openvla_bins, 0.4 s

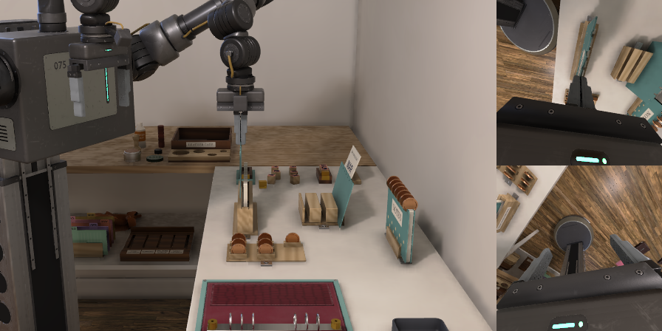R -283 -118 1218, 0 96 28, -53 24 -82, 110. L -18 -64 1515, 0 96 28, 100 0 0, 1. Camera 570, 0 -96 -28

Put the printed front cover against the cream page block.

128 128 128 128 128 128 255 132 135 129 128 128 126 0
